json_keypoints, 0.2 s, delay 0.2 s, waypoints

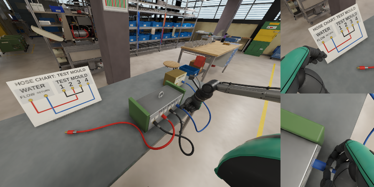R 418 -424 881, 14 63 -76, 25 -77 -59, 1, tips 17 35 105, 19 56 108, 7 45 63, -10 43 56, -22 42 50. L 382 361 1118, 4 -38 -92, -100 -9 -1, 96, tips 15 12 123, 21 -106 124, 4 -106 126, -13 -106 122, -28 -105 102. Base. Camera 132 -32 1314, 73 -29 -62, -34 -94 4
{"right": {"points": [401.8, -499.8, 972.2, 415.6, -415.9, 886.9, 420.7, -431.9, 874.5], "thumb": [16.9, 34.8, 105.5], "index": [18.5, 56.1, 107.9], "middle": [6.7, 45.2, 62.7], "ring": [-10.2, 43.0, 56.0], "little": [-21.8, 41.7, 50.3]}, "left": {"points": [377.1, 406.6, 1228.9, 324.2, 355.5, 1117.8, 439.7, 365.9, 1118.6], "thumb": [14.7, 12.0, 122.9], "index": [21.2, -105.8, 123.9], "middle": [3.6, -106.3, 125.5], "ring": [-12.8, -106.3, 121.5], "little": [-28.0, -104.6, 102.1]}, "base": [0.0, 0.0, 0.000]}

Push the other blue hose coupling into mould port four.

{"right": {"points": [406.0, -497.5, 972.4, 420.9, -413.5, 887.4, 426.1, -428.8, 875.6], "thumb": [19.8, 49.7, 96.7], "index": [21.8, 40.7, 97.9], "middle": [6.7, 44.4, 62.5], "ring": [-10.8, 42.6, 55.5], "little": [-22.0, 41.7, 50.0]}, "left": {"points": [381.1, 407.5, 1227.1, 327.8, 356.2, 1116.3, 443.3, 366.6, 1116.6], "thumb": [14.7, 11.4, 123.4], "index": [21.1, -106.2, 124.7], "middle": [3.7, -105.7, 125.4], "ring": [-12.7, -105.0, 121.1], "little": [-28.0, -104.7, 102.2]}, "base": [0.5, 0.2, 0.003]}
